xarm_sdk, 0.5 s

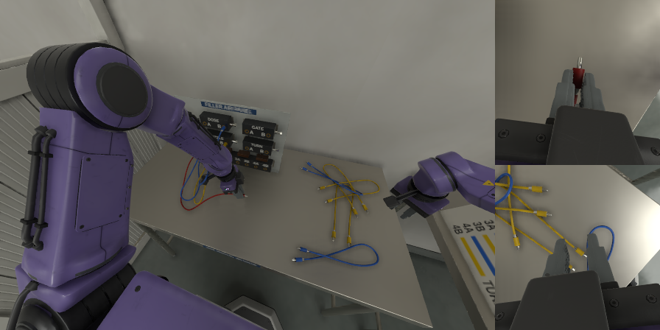R 539 -332 219, 18 -20 -96, -71 -70 1, 25. L 478 187 130, 12 -29 -95, -96 -27 -4, 13. Base. Head 20 46. Camera 134 29 690, 65 24 -72, 34 -94 0
right.set_servo_cartesian([538.9, -332.5, 219.2, 179.5, -15.7, -45.1])
right.set_gripper_position(226)
left.set_servo_cartesian([478.4, 187.2, 130.3, -177.5, -17.9, -75.3])
left.set_gripper_position(115)
base.move(0.0, 0.0, 0.0)
head.move(20.0, 45.9)

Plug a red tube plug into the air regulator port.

right.set_servo_cartesian([532.8, -333.7, 222.3, 179.9, -15.9, -45.2])
left.set_servo_cartesian([429.1, 263.9, 166.6, -182.1, -10.6, -51.3])
left.set_gripper_position(0)
base.move(-0.6, 0.0, 0.1)
head.move(19.8, 46.0)
